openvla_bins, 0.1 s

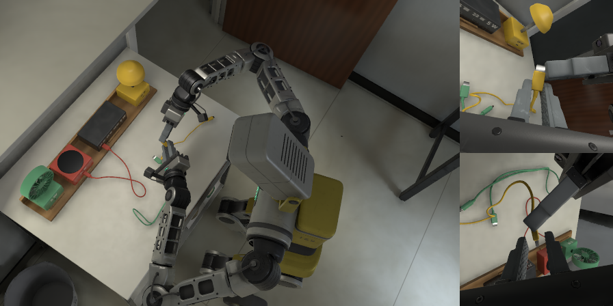R -210 -54 1438, -45 76 46, -16 44 -88, 25. L -201 -21 1447, -23 -74 64, 70 -58 -42, 15. Base. Camera 1516, 12 -40 -91

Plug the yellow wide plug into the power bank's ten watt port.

132 122 125 129 128 127 57 128 128 128 128 128 128 0 128 128 128
